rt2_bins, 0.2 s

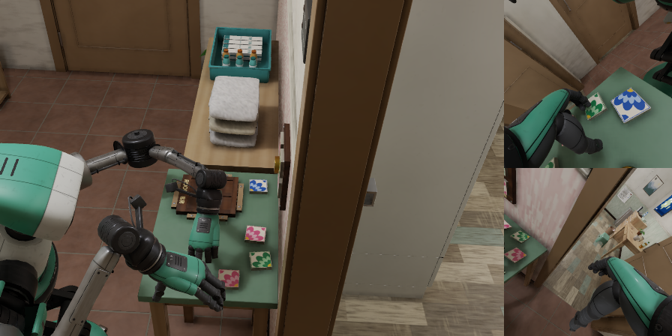R 535 -253 284, 0 0 -100, 100 0 0, 96, tips 15 -12 123, 21 106 124, 4 106 125, -13 107 122, -28 104 102. L 546 36 38, 0 -2 -100, 20 98 -2, 68, tips 15 -5 125, 24 -89 126, 6 -88 125, -10 -40 66, -21 -39 60. Base. Camera 590 -869 1138, 7 75 -65, 100 -6 3

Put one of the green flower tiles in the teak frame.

0 128 128 128 128 128 128 0 128 128 128 128 128 128 128 128 128 128 128 128 128 128 128 124 121 139 128 128 128 73 128 128 128 128 128 128 128 128 128 128 128 128 128 128 128 128 128 128
